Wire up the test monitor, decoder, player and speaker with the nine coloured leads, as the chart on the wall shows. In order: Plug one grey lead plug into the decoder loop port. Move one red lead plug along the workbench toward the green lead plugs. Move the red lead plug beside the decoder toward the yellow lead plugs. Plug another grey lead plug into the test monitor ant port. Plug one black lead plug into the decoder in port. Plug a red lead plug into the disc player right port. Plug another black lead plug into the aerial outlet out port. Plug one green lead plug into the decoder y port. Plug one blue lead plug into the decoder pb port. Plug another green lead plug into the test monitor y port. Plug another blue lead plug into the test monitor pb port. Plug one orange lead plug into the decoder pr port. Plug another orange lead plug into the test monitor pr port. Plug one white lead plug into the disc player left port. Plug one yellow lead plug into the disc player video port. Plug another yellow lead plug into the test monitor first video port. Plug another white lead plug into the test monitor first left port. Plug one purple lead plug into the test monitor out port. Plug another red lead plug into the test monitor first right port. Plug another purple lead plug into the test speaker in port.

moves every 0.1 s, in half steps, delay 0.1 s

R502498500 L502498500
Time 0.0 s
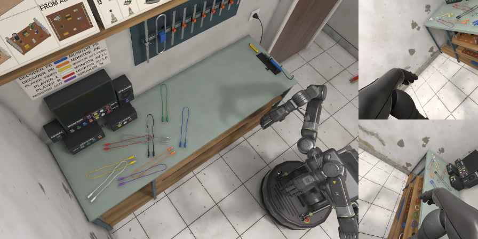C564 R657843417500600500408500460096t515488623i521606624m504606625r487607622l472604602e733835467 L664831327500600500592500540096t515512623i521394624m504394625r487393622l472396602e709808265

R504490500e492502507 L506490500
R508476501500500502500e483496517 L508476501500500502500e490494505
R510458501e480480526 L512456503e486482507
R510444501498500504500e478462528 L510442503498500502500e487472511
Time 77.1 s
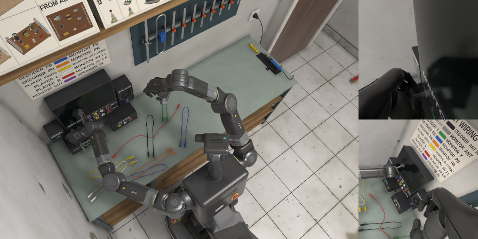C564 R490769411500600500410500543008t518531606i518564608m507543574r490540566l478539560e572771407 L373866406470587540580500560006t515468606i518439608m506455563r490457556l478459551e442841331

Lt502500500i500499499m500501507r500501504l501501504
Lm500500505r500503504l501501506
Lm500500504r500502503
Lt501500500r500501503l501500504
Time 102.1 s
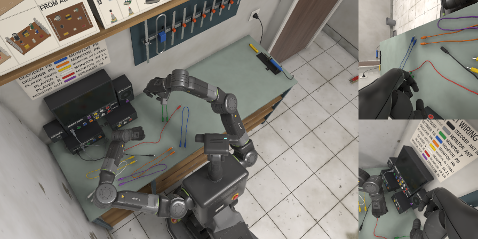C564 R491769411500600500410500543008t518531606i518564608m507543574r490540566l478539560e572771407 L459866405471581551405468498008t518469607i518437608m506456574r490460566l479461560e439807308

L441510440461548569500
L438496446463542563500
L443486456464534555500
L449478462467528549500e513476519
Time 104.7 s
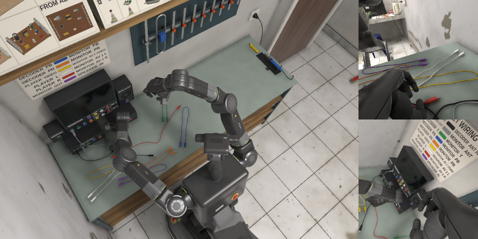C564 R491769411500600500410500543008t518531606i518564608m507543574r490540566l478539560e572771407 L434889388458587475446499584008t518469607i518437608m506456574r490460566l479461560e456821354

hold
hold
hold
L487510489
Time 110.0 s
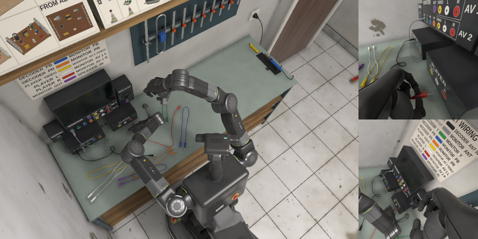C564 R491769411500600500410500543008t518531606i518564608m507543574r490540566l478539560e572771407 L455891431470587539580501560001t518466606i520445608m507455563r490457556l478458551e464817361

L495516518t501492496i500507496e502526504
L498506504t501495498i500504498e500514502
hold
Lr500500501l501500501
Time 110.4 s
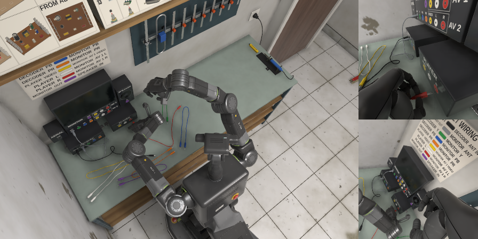C564 R491769411500600500410500543008t518531606i518564608m507543574r490540566l478539560e572771407 L455894434471587540582500558001t518466607i520445608m507455563r490457556l478458551e465822363

Lm500500501
L500498500502496500500
L496496504502490500500
L494496506502484500500
L494496506500484502500
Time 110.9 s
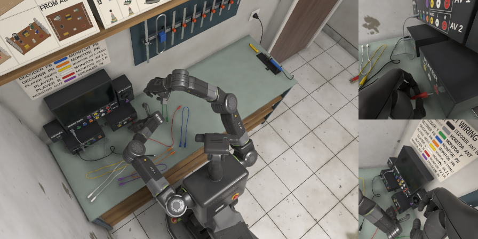C564 R491769411500600500410500543008t518531606i518564608m507543574r490540566l478539560e572771407 L454894435470587540580500560001t518466607i520445608m507455564r490457557l478458551e466822364

L494498506500488502500
L494498506
L494496506
L496496506
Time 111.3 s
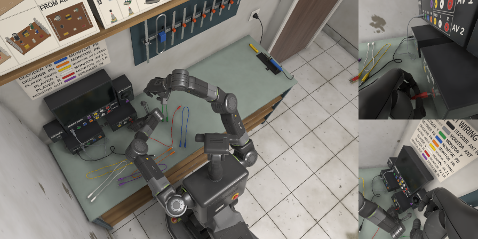C564 R491769411500600500410500543008t518531606i518564608m507543574r490540566l478539560e572771407 L453894436466586538575500566001t518466607i520445608m507455564r490457557l478458551e469824366

L498496504
hold
Lt501494497i500505497
Lt501493497i500506497
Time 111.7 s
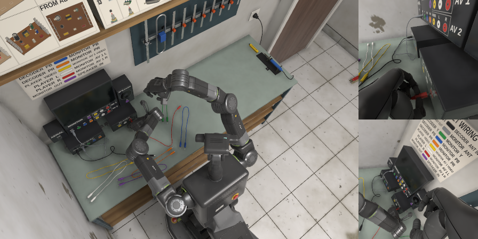C564 R491769411500600500410500543008t518531606i518564608m507543574r490540566l478539560e572771407 L452894437466586538575500566001t518466607i520444608m507455564r490457557l478458551e469825367

Lt501492496i501507496m500500499r500500499
Lt502489495i502509495
L496496504t502483490i503515490m500500501r500501500
L494496506t503479487i504519486m500500501
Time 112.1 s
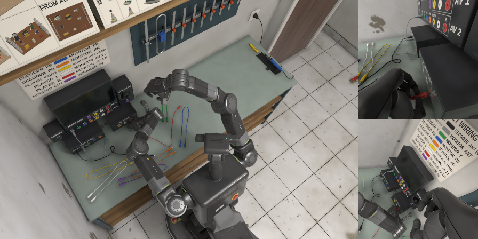C564 R491769411500600500410500543008t518531606i518564608m507543574r490540566l478539560e572771407 L452894437466586538575500566001t517466606i519444608m507455563r490457556l478458551e469825367

L493496511r499500500
L491496513t504478487i504520486m500500499
L489496513r500499499
L487494513t504479487l500500499
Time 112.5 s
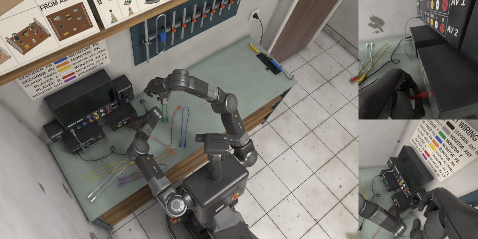C564 R491769411500600500410500543008t518531606i518564608m507543574r490540566l478539560e572771407 L451894439466586537575500566000t517465606i519444608m507455564r490457556l478458551e470825367

L485494513502498500500
L485494513
hold
L490494507
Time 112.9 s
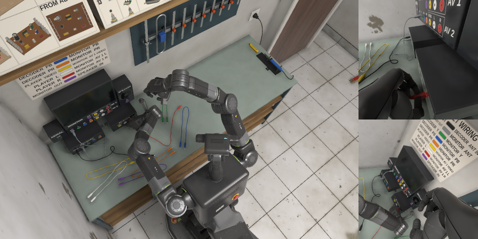C564 R491769411500600500410500543008t518531606i518564608m507543574r490540566l478539560e572771407 L450894440467587537574500567000t515464606i518444608m507455563r490457556l478458551e471826368

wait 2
L496496502
L500496500
L502496498
L502496498t504484491i504516490
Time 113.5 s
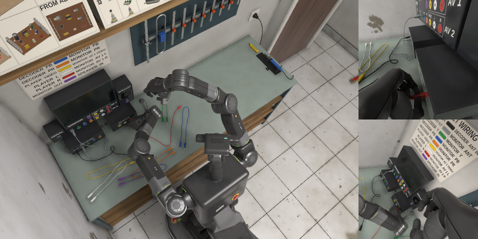C564 R491769411500600500410500543008t518531606i518564608m507543574r490540566l478539560e572771407 L450894440466586538574500567000t515464606i519444609m507455563r490457556l478458551e471826368

L502496498t501494497i501506497
Lt499500500i500499500
Lt500501500
Lt500502500i500498500
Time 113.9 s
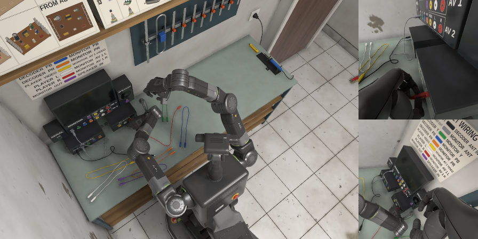C564 R491769411500600500410500543008t518531606i518564608m507543574r490540566l478539560e572771407 L450894440466586538574500567000t515465606i518443609m507455563r490457556l478458551e471826368

Lt500503500i500498500
Lt500506501i499493499m500500502r500501501l500501501
Lt501507500i499491499m500501506r500501502
Lt502503500i499494499r500502506l500501504
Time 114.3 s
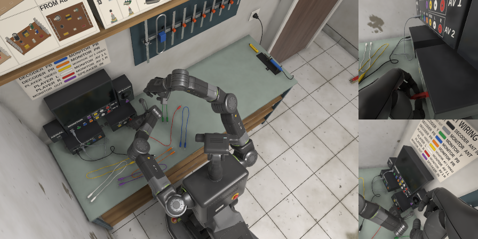C564 R491769411500600500410500543008t518531606i518564608m507543574r490540566l478539560e572771407 L450894440466586538574500567006t515469607i518439609m507455563r490457556l478459551e471826368

Li500498500m500500506r500501504
Li500501500m500500506r500503504l501501506
Lr500502503
Lr500501503l501501504
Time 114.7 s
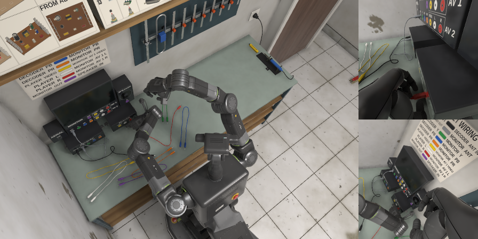C564 R491769411500600500410500543008t518531606i518564608m507543574r490540566l478539560e572771407 L450894440466586538574500567012t517472607i517434608m507456571r490460561l478460555e471826368

Lr500500502
Lr500500502
Lr500499501
L502488496r500499501
L506474494r500499501
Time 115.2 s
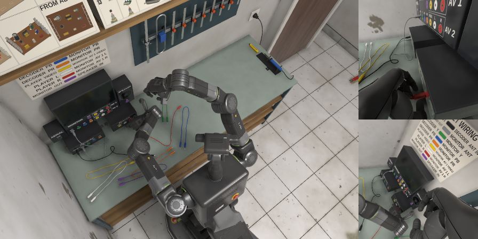C564 R491769411500600500410500543008t518531606i518564608m507543574r490540566l478539560e572771407 L450894440466586538574500567011t517472607i517434608m507456574r490460565l479461559e471826368

L511460483
L520456470
L533452451500504500500
L547448432500510500500
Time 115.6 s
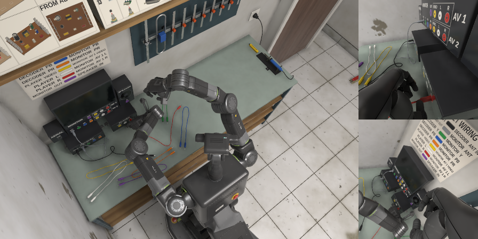C564 R491769411500600500410500543008t518531606i518564608m507543574r490540566l478539560e572771407 L453887436466586538574500567011t517472607i517434608m507456574r490460566l479461559e468821366

L549440426500526500500t500499499i500501499
L537436435500548500500t501495498i501505498m500500499r500500499l500500499
L525432452500566500500t500499499i500502499m500500501r499500500l500500501
L519436464498572500500t501495499i501504499m500500499r500500499l500500499
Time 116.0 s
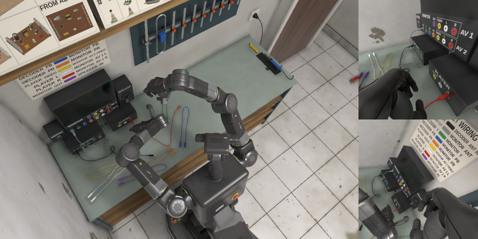C564 R491769411500600500410500543008t518531606i518564608m507543574r490540566l478539560e572771407 L461875424475586545587500548007t517469605i518437607m507456573r490460565l479461559e460809355

L520440470498574500500t500501501i500499501m500500501r500500501l500500501
L524442472498574500500t500499500i500502500m499500500r500499500l500500499
L528442470500576500500t500502501i499498501m500500501r500500501l500500501
L531440464500576500500e461482385
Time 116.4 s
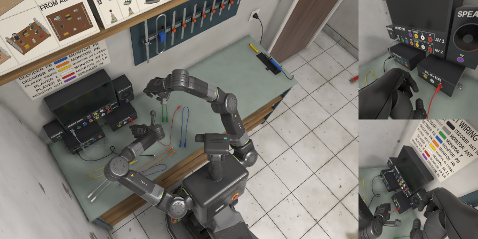C564 R491769411500600500410500543008t518531606i518564608m507543574r490540566l478539560e572771407 L466864418500586550600500501006t517468606i518438607m506457574r490459566l478461559e450801336

L533444459500572500500e468490386
L533446457500568500500e474500392
L531454462500560500500e479508405
L526460468500548500500
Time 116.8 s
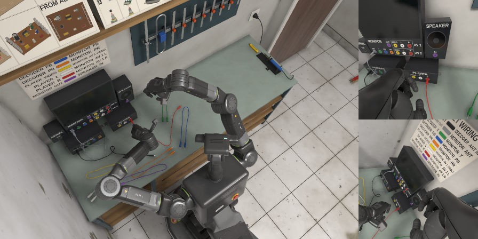C564 R491769410500600500410500543008t518531606i518564608m507543574r490540566l478539560e572771407 L473854410523586545589500455008t518469606i518436607m507456574r490460566l478461560e443798314

L518474479500532500500
L511486491
hold
hold
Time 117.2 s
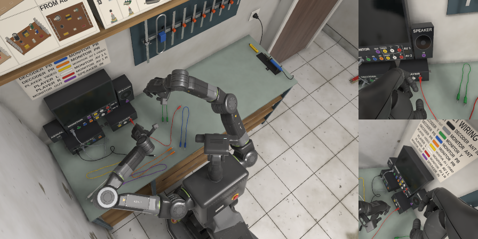C564 R491769410500600500410500543008t518531606i518564608m507543574r490540566l478539560e572771407 L476850407531586540579500439008t518469606i518436607m507456574r490460566l478461560e441800304

hold
L502498498
hold
L502498498
L502500498
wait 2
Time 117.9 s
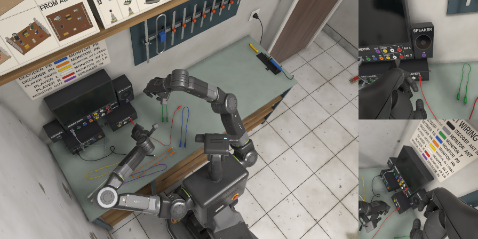C564 R491769411500600500410500543008t518531606i518564608m507543574r490540566l478539560e572771407 L476850406531586540579500439008t518469606i518436607m507456574r490460566l478461560e441800304

hold
B500501500
B500509500
B500521501
B499531502
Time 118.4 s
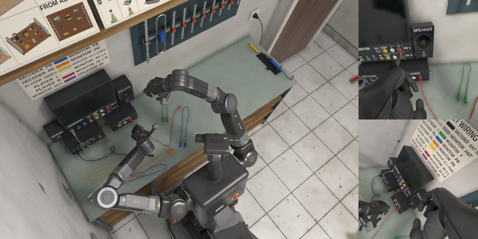C564 R490769410500600500410500543008t518531606i518564608m507543574r490540566l478539560e571771406 L476850406530586540579500439008t518469606i518436607m507456574r490460566l478461560e440800303

B499530502
B500520502
hold
hold
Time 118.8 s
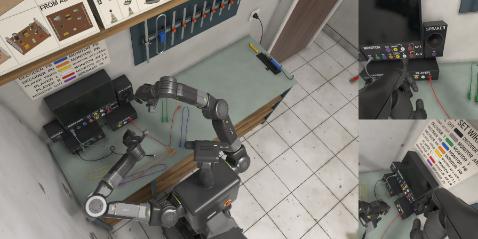C564 R478769401501600501409500542008t518531606i518564608m507543574r490540566l478539560e561771400 L464850397531586541580500440008t518469606i518436607m507456574r490460566l478461560e431800296

hold
hold
hold
hold
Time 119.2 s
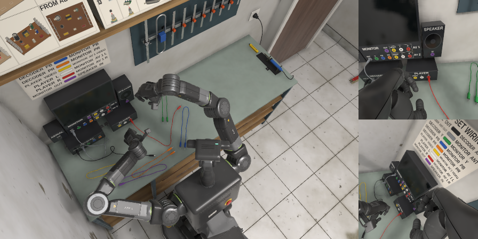C564 R481769404500600500409500542008t518531606i518564608m507543574r490540566l478539560e562771400 L466850399530587540580500439008t518469606i518436607m507456574r490460566l478461560e431800296

hold
hold
hold
hold
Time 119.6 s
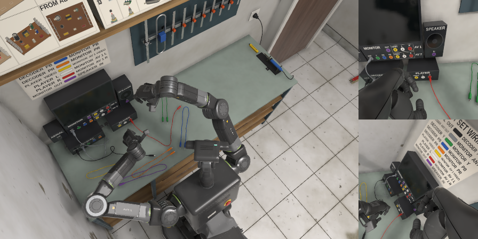C564 R480769403500600500409500542008t518531606i518564608m507543574r490540566l478539560e561771400 L465850399530586540580500439008t518469606i518436607m507456574r490460566l478461560e431800296

L502500498500502500500
L508510497500512500500
L514526497500524500500
L520546495500540500500
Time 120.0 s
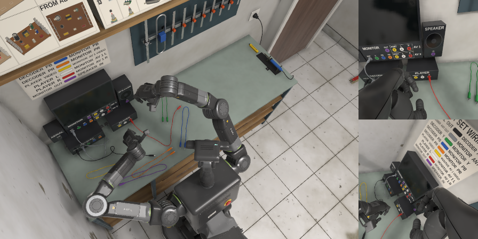C564 R480769403500600500409500542008t518531606i518564608m507543574r490540566l478539560e561771400 L466851398532586540578500437008t518469606i518436607m507456574r490460566l478461560e431800295

L525562490500554500500
L529578484500566500500e487544483
R504498500 L530588476500572500500e489540487
L526592470500568500500e490538495
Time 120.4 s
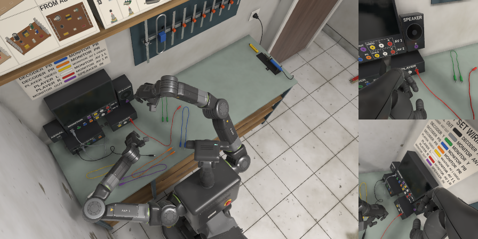C564 R480769403500600500409500542008t518531606i518564608m507543574r490540566l478539560e561771400 L470863396543587526553500415008t518469606i518436607m507456574r490460566l478461560e428808292

L522592466502562500500e488554495
L516590467502552500500e488568499
L510588471502542500500e490570501
L507574479500528502500
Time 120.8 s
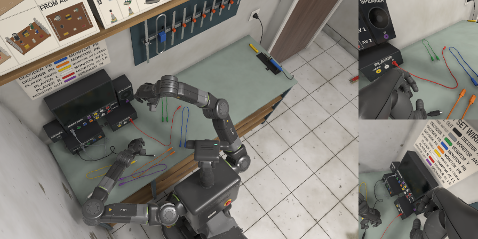C564 R480769403500600500409500542008t518531606i518564608m507543574r490540566l478539560e561771400 L475881389550586507514500401008t518469606i518436607m507456574r490460566l478461560e426818292

L505554488500516502500
L506528494
hold
L502500500
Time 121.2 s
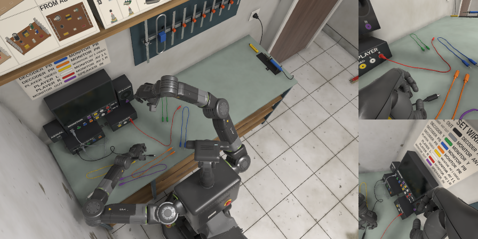C564 R480769403500600500409500542008t518531606i518564608m507543574r490540566l478539560e562771400 L475893386550587500500500400008t518469606i518436607m507456574r490460566l478461560e425826293

hold
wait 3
L504496502
hold
hold
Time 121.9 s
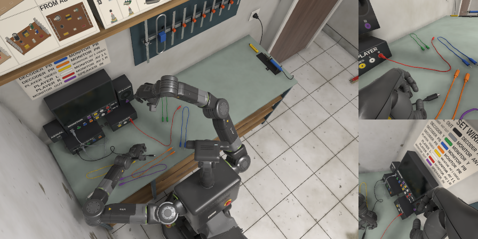C564 R480769403500600500409500542008t518531606i518564608m507543574r490540566l478539560e562771400 L475893386550587500500500400008t518469606i518436607m507456574r490460566l478461560e425826293

hold
L520510499
L536524497
L542532495
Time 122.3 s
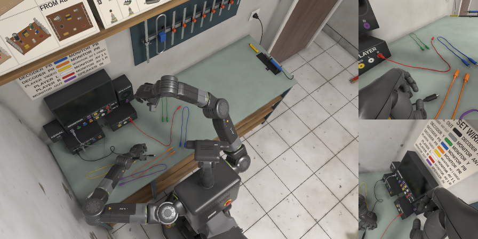C564 R480769403500600500409500542008t518531606i518564608m507543574r490540566l478539560e562771400 L477894386550587500500500400008t518469606i518436607m507456574r490460566l478461560e425826294

L530530496
L520528499
L510524499
L504514500
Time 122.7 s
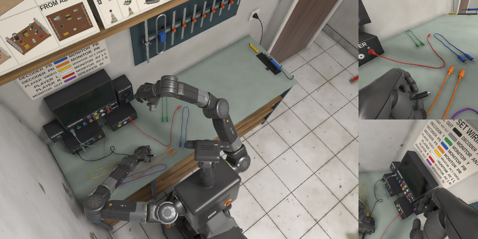C564 R480769403500600500409500542008t518531606i518564608m507543574r490540566l478539560e562771400 L482900386550587500500500400008t518469606i518436607m507456574r490460566l478461560e426827298

hold
hold
Lt499498500i500502500
Lt500495500i501504500
hold
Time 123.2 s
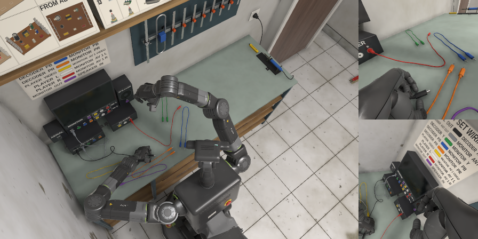C564 R480769403500600500409500542008t518531606i518564608m507543574r490540566l478539560e562771400 L482901386550587500500500400007t518469606i518437607m507456574r490460566l478461560e426828299

Li500504501
Li500504501
Lt499502500i500501500
Lt500497498i501505498m500500498r500500498l501500498
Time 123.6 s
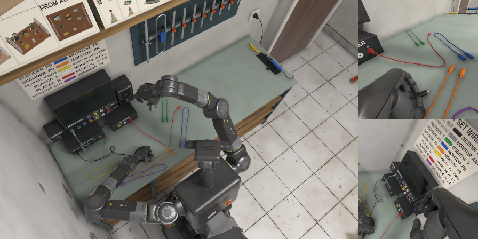C564 R480769403500600500409500542008t518531606i518564608m507543574r490540566l478539560e562771400 L482901386550587500500500400001t518465606i518441608m507456574r490460566l478461560e426828299

Lt500493496i501508496m500500497r500500497
Lt501491496i502509496m500500497r500500497l501500497
L502494498m500500497r500500497l501500497
L500488498m500500497r500500497
